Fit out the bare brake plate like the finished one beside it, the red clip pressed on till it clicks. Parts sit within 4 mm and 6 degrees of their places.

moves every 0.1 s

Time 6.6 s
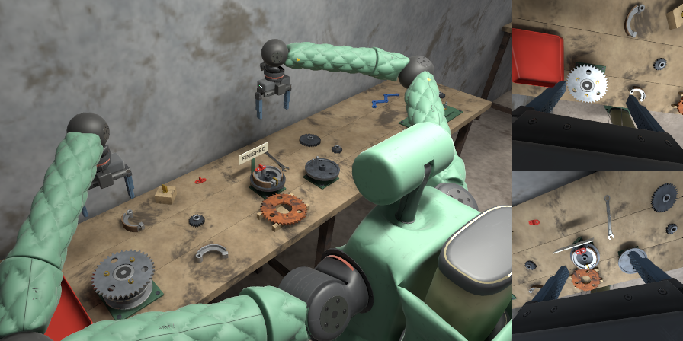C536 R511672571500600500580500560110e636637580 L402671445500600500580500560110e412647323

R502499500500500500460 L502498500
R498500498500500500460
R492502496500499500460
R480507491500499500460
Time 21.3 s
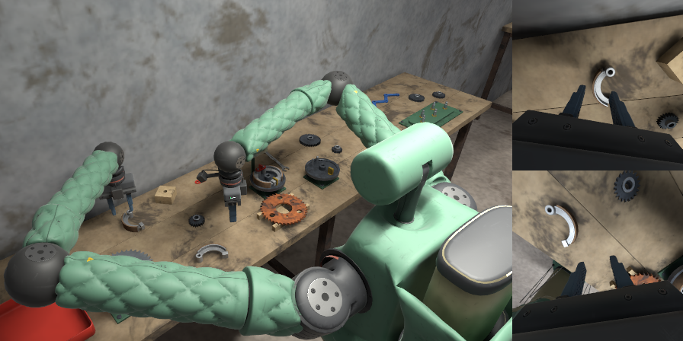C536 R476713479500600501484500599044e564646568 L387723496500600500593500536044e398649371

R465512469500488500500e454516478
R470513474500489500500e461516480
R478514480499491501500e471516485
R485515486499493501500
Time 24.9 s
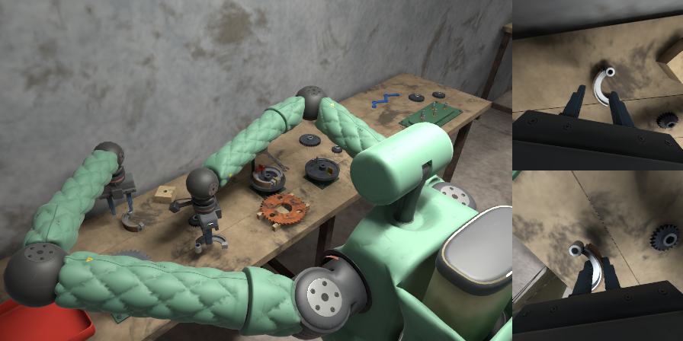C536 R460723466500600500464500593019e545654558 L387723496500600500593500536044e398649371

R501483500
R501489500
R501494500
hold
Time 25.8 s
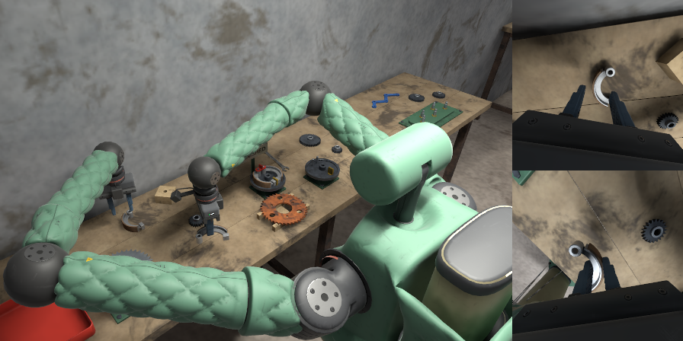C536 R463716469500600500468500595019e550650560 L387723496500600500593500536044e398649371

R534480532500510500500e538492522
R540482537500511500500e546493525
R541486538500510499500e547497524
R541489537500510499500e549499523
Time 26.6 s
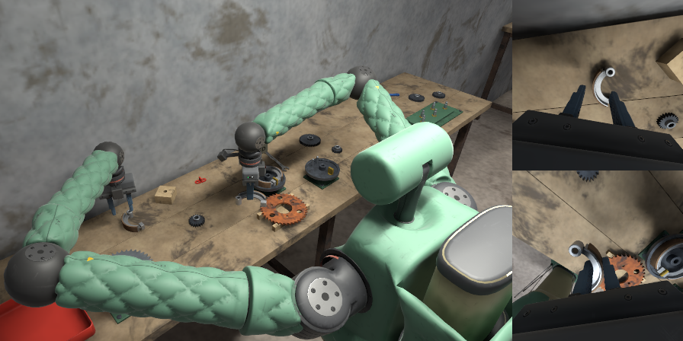C536 R494706499499600500497500600019e592645578 L387723496500600500593500536044e398649371

R541494538500511499500e555507514
R541495539500511500500e557508511
R541497538500510500500e557508508
R542497539500510500500e559510506
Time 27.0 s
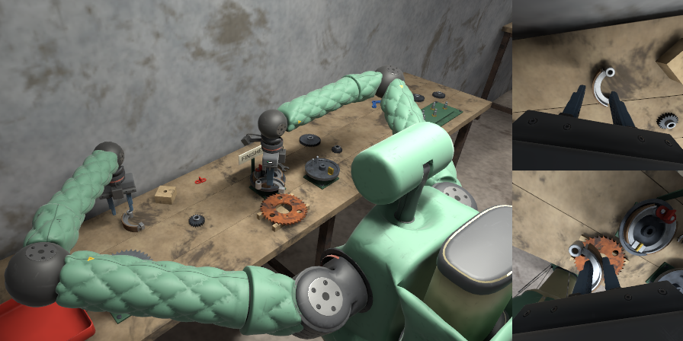C536 R510705515499600499512501599019e617647583 L387723496500600500593500536044e398649371

R542497539500511499500e557512504
R542498539500511499500e556512501
R542498539500511500500e557512498
R541499538501510500500e555514496
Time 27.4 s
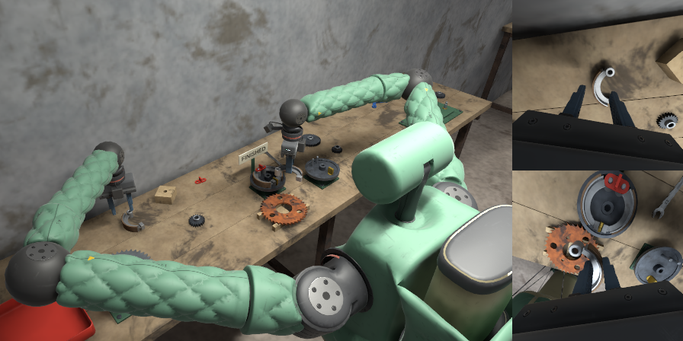C536 R527705532500600499528501596019e643651583 L387723496500600500593500536044e398649371

R541500538501510500500e552514493
R543501539500511500500e555517491
R542502539500511500500e551516489
R542503540500511500500e549516487
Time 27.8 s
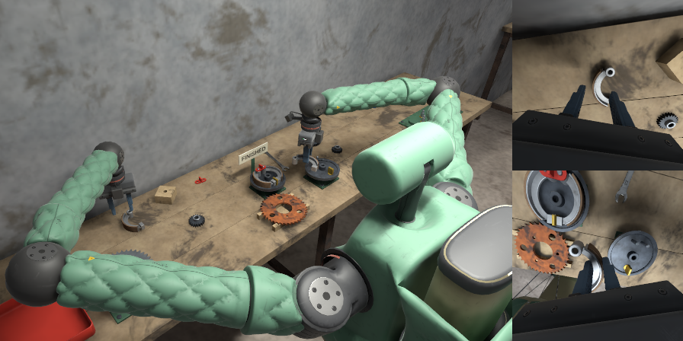C536 R544705548499600499542501591019e667656579 L387723496500600500593500536044e398649371

R541504538500511499500e545517487
R540505537500510499500e543516486
R535508532500509500500
R530508528500508500500
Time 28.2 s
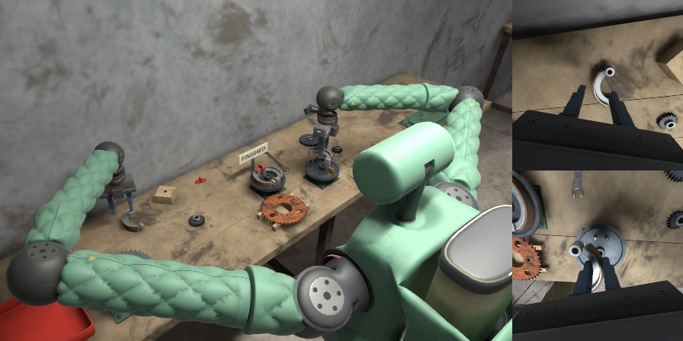C536 R560708563499600499554501584019e685663573 L388723496500600500593500536044e398649371

R523510522500507500500
R516510515501505500500
R509509507
R504507502500501500500
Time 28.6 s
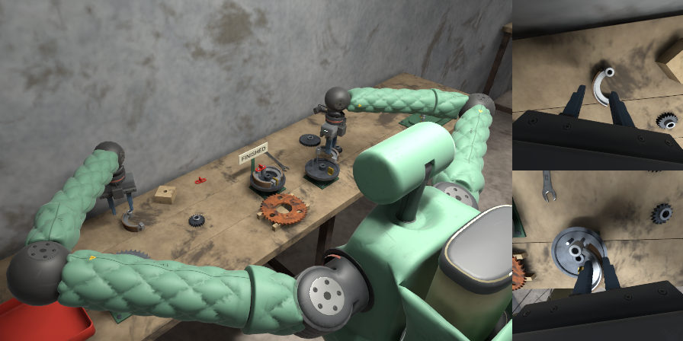C536 R567713570499600500560501580019e693667569 L388723497500600500593500536044e398649371

hold
R500500499
hold
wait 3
R499498499
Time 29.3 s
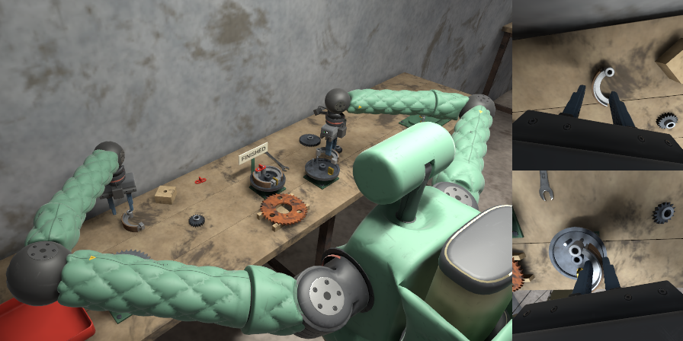C536 R567714570499600499561501580019e693668569 L388723497500600500593500536044e398649371

hold
hold
hold
R501501499501500500500
R501504499501500499500
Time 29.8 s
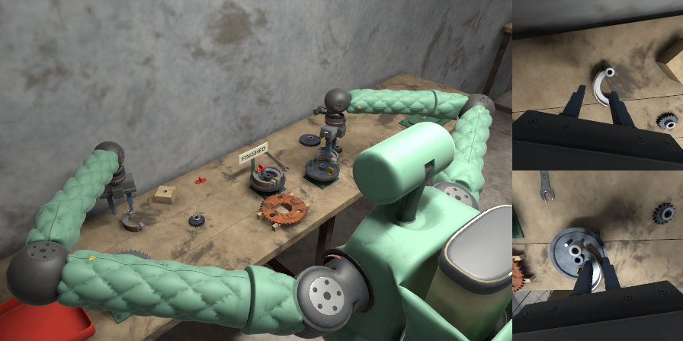C536 R567714570499600499561501580019e693668570 L388723497500600500593500536044e398649371

R501506499
R500508499
R501512499
R501516499e497501502
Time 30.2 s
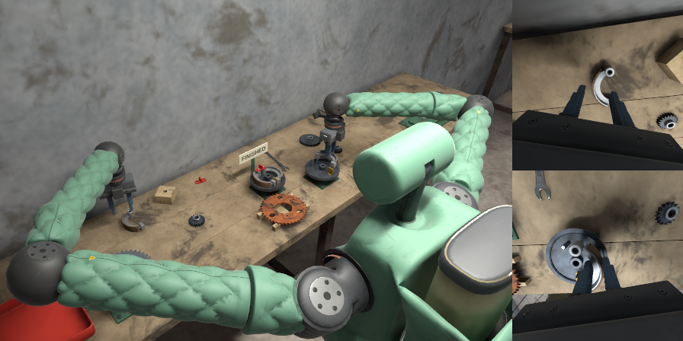C536 R567718570500600500561500580019e693669570 L387723497500600500593500536044e398649371

R501517499e498502502
R500513499
R500508499
hold
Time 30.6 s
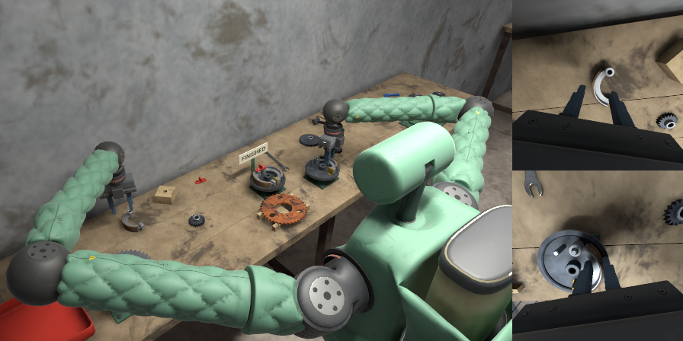C536 R567724570500600500561500580019e693670570 L388723497500600500593500536044e398649371

hold
R501500499501501500511 L500504499
R500499499 L500511499
R500499499 L499521499
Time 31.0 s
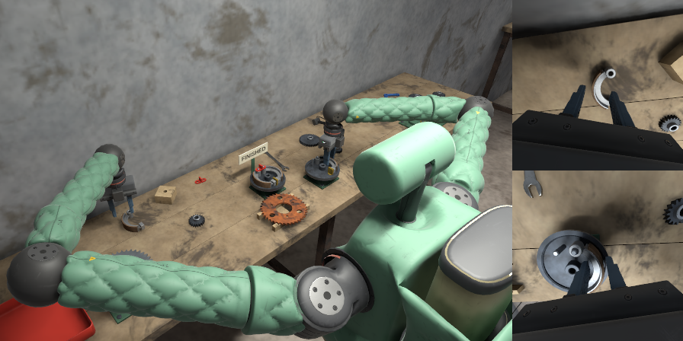C536 R566724570500600500561500579030e693670570 L387726496500600500593500536044e398650371

L499525499
L500523499
L501514499500499500460e499503509
L501507499500499500460
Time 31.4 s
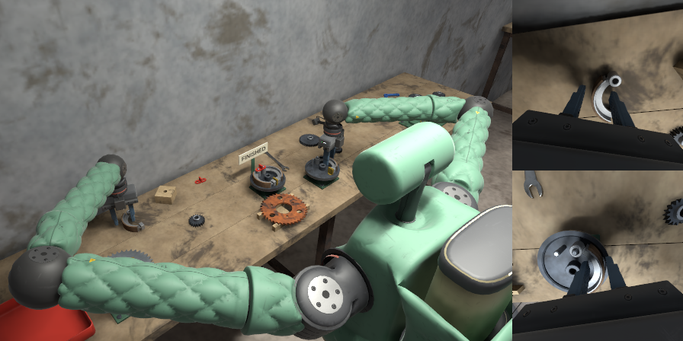C536 R566724570500600501561499579030e693670570 L387735496500600499593500537044e397653372

L501503499500500501460
L501500499500501501463
L501499499500500500500
hold
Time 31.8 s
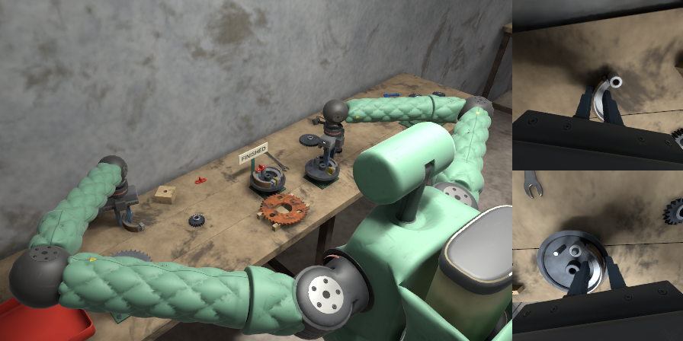C536 R567724570500600501561499579030e693670570 L387736496500600500593500537019e397653373

R501498499 L500498499
R501493499 L500493499
R501486499 L500486499
R500476499 L501476500
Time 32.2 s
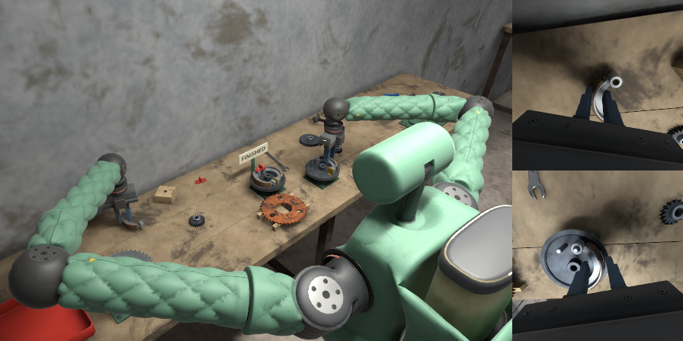C536 R567721570500600501561499579030e693669570 L387733496500600499593500537019e397653372

R501470499 L501469499
R501470499 L501469499e502490504
R501475499 L501474499e502491505
R500483500 L501482500e501494506
